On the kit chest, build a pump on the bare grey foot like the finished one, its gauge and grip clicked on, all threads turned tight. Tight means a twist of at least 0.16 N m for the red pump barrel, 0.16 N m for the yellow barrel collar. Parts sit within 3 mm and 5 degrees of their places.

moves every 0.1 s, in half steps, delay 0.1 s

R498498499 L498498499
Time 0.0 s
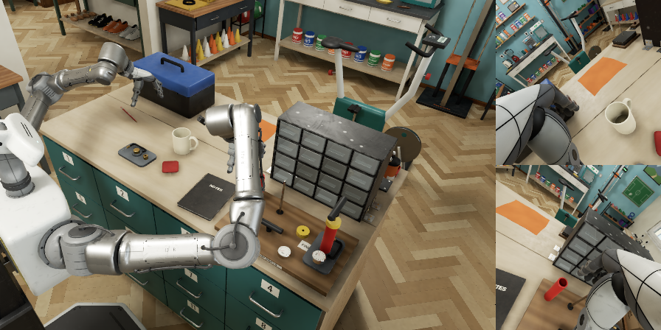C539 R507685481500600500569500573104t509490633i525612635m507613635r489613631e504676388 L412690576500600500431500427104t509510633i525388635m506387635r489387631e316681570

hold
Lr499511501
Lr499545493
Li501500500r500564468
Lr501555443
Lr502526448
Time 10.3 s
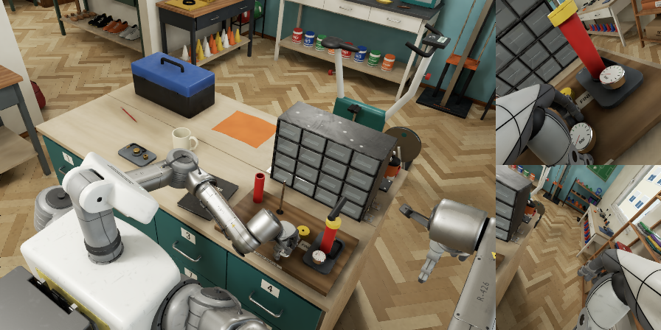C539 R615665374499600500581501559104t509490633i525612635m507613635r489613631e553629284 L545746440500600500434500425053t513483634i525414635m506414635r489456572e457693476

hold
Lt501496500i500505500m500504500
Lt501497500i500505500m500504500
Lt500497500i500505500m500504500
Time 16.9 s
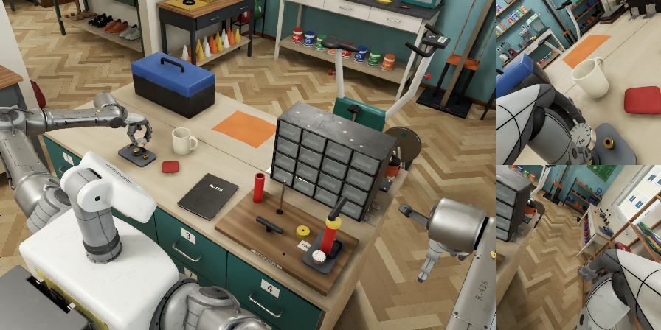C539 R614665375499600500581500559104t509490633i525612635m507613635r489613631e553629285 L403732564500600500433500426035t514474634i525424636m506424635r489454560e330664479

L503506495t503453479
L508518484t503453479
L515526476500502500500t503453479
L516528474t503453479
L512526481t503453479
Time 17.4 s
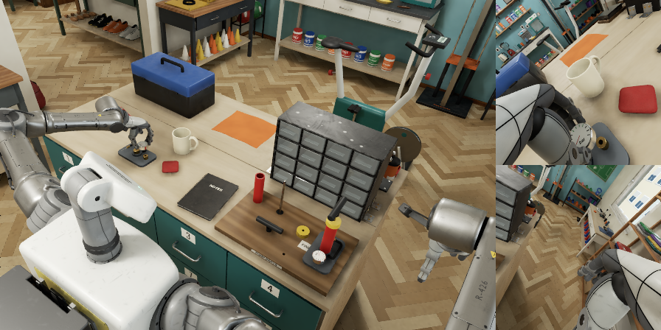C539 R614665375499600500581500559104t509490633i525612635m507613635r489613631e553629285 L404736561500600500432500427035t514474634i525424636m506424635r489454560e330665479

L505526491t503453479
L499524497t503453479
L498522499t503453479
L499518497t502453479
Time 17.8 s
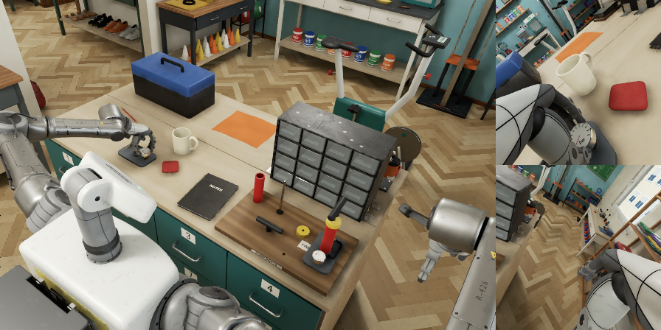C539 R614665375499600500581500559104t509490633i525612635m507613635r489613631e553629285 L406742559500600500432500427035t514474634i525424636m506424635r489454560e330668479

L499508497t502453479
Lt502453478
Lt502453479
Lt502453479
L498508499t502453478
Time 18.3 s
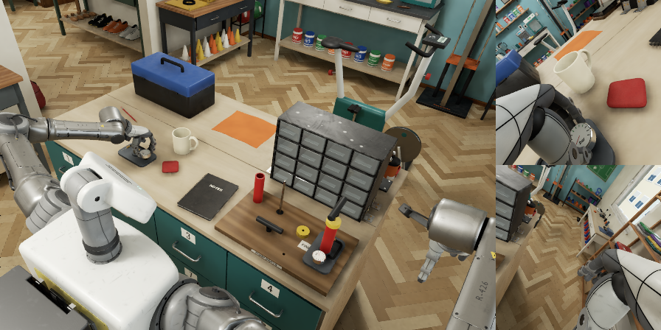C539 R614665375499600500581500559104t509490633i525612635m507613635r489613631e553629285 L406744559500600500432500427034t514475634i525424635m506424635r489454560e330668479

L498516499t502453478
L498524499t502453478i497527491
L498534499t502453478m501522491e506508506
L498530499t506452479i497526492m500522491e506506506
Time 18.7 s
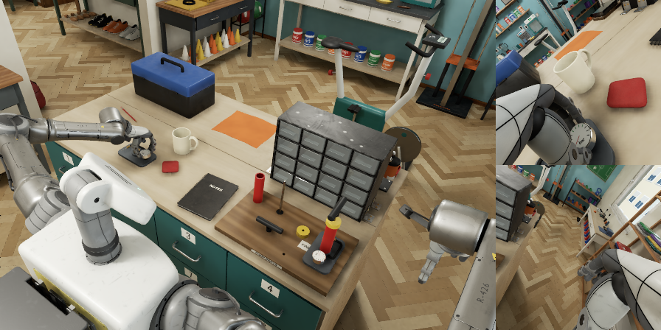C539 R614665374499600500581500559104t509490633i525612635m507613635r489613631e553629285 L406745559500600501432501427034t514475634i526425635m506425634r489454560e331669480

L497518496t506452478
L499506497t506452479
L499496497t506452478
L497492496t506452478
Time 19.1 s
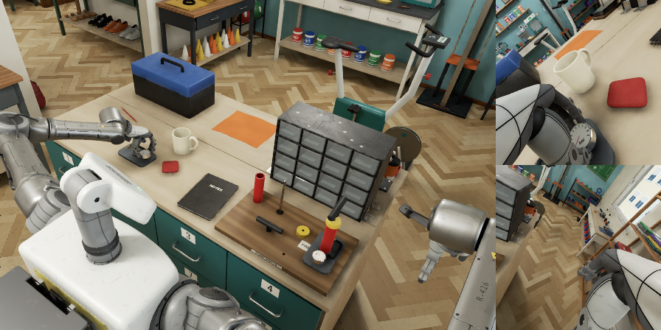C539 R615665375499600500581501559104t509490633i525612635m507613635r489613631e554630285 L406744559500600500432500427035t514475634i526425635m506424635r489454560e331668479

R497496496 L499492497t506452478
L499492497t505458484i497522493m500519493r500499499
Lt504460485i497521493m500518493
Lt505456482i497524492m500520492
L499494497t506452478i497526491m500523490
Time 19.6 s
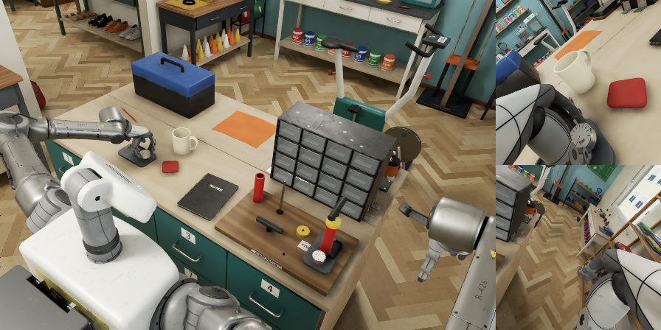C539 R614664375499600500581501559104t509490633i525612635m507613635r489613631e553629285 L406744559500600500432500427035t514475634i526424636m506424635r489453559e330668479

L499498497t506452478r500500501
L499502497t502474493i498513497m500512496
Lt500501500i499500500m499500500r500500499
Li499499500r500500499
Li499499500m499499500
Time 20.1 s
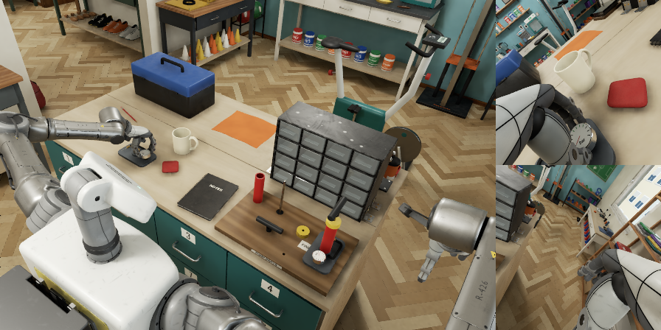C539 R614664375499600500581500559104t509490633i525612635m507613635r489613631e553629285 L406744559500600500432500427037t514477634i527423636m506423635r489453559e330668479

Lt500500499i500499500
Li500499500m500499500
Lt499504500i500496500m500495500r500500501
Lt499508500i499492499m501491499r500502505
Lt498509501i499490500m501488500r500501507
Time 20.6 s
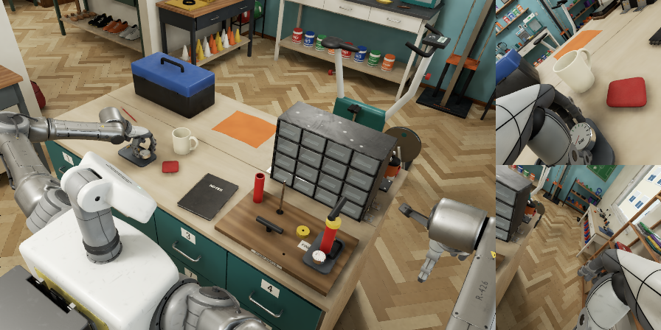C539 R614664375499600500581500559104t509490633i525612635m507613635r489613631e553629285 L406745559500600500432500427044t514479633i526420636m506419635r489453560e330668479

Lt499505500i500494500m501493500r500503508
Li500498500m500498500r500502507
Lt500499500i500501500m500502500
L499488497t500502500i500498500m500499500r500501503
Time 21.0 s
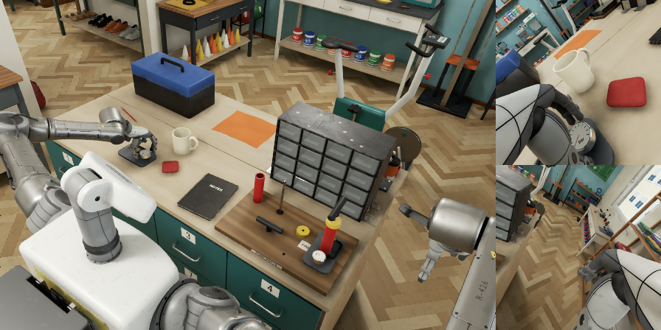C539 R614664375499600500581500559104t509490633i525612635m507613635r489613631e553629285 L406745559500600500432500427058t513486634i526413635m507411635r489456569e330668479

L499474497m500499500
L504452497500498500500t500498500i500502500m500503500r500500501
L510428494500492500500t501491500i500505500
L530424482500486500500t500498500i500501500m500501500
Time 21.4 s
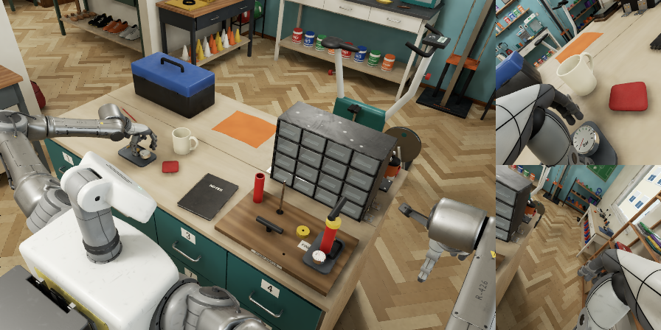C539 R614664375499600500581500559104t509490633i525612635m507613635r489613631e553629285 L407737559500600500433500426058t513486634i526412636m507412635r489457571e330664478

L558440467500482500500t500499500i500501500m500501500
L581460459500482500500
L590474455500484500500t500501500
L591480453500484500500
